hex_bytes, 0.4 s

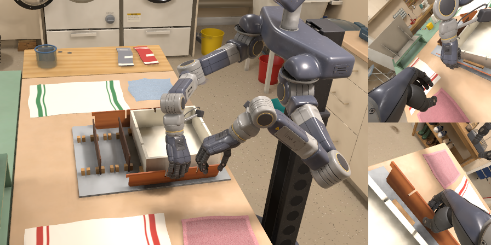R 33 933 1243, -20 95 22, 46 29 -84, 18, tips 15 30 125, 21 63 125, 4 63 125, -12 64 122, -28 66 109. L 138 800 1093, 0 100 0, 100 0 -9, 25, tips 15 -27 124, 21 -67 125, 4 -67 125, -12 -68 122, -28 -70 109. Base. Camera 1007, 3 51 86, 100 -7 0

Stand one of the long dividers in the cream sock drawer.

7F082A817813808794D12800800800800800800800800800800800800800800800800800800800800800BC2800800800800800800800800800800800800800800800800800800
